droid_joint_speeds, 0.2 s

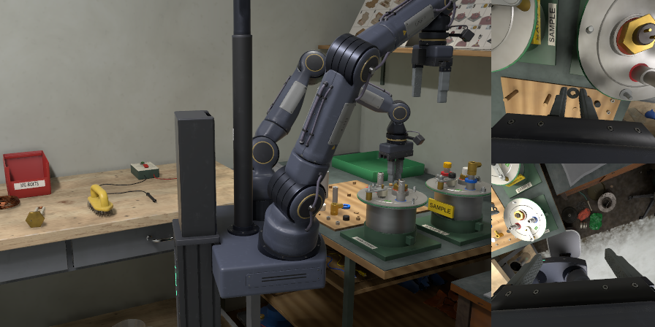R joints -18 17 16 59 -23 114 26, 413 -161 495, 0 0 -100, 0 -100 0, 110. L joints 0 36 8 86 -28 63 -51, 523 197 174, 1 0 -100, -95 -32 -1, 21. Torso joints 566. Base. Camera -293 -1360 655, 19 95 -25, 98 -20 -1

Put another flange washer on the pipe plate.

[0.00, 0.00, 0.00, 0.00, 0.00, 0.00, 0.00, 0.00, -0.66, 0.17, -0.22, -0.46, 0.25, 0.41, 1.69, 1.00, 0.000, 0.000, 0.000, 0.00]
